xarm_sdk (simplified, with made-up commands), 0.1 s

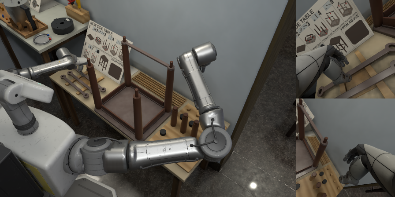R 665 -399 420, 0 0 -100, 98 20 0, 52, tips 13 16 134, 25 85 135, 7 85 135, -11 85 132. L 763 357 60, 0 0 -100, -95 31 0, 36, tips 14 -24 134, 25 -77 136, 7 -77 135, -12 -78 131. Base. Camera -223 -573 1218, 61 29 -74, 43 -90 0
right.set_servo_cartesian([665.0, -398.9, 420.0, -179.9, 0.1, 101.5])
right.set_gripper_position(428)
right.move_thumb(13.0, 16.3, 134.1)
right.move_index(24.7, 84.7, 135.3)
right.move_middle(6.5, 84.9, 135.3)
right.move_ring(-10.9, 85.1, 131.5)
left.set_servo_cartesian([762.5, 357.0, 59.9, -179.9, -0.1, -108.2])
left.set_gripper_position(294)
left.move_thumb(14.3, -24.5, 134.1)
left.move_index(24.9, -76.5, 135.7)
left.move_middle(6.9, -76.5, 135.5)
left.move_ring(-11.6, -77.5, 131.2)
base.move(0.0, 0.0, 0.0)

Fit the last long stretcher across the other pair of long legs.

right.set_servo_cartesian([664.8, -398.9, 420.1, -179.9, 0.1, 101.5])
right.set_gripper_position(429)
right.move_thumb(13.2, 16.4, 134.2)
right.move_index(24.7, 83.9, 135.4)
right.move_middle(6.5, 85.6, 135.1)
right.move_ring(-10.9, 85.0, 131.3)
left.set_servo_cartesian([762.1, 357.4, 52.0, -179.9, -0.1, -108.2])
left.set_gripper_position(256)
left.move_thumb(14.3, -27.5, 134.1)
left.move_index(24.9, -72.5, 135.7)
left.move_middle(6.9, -73.5, 135.5)
left.move_ring(-11.6, -74.5, 131.2)
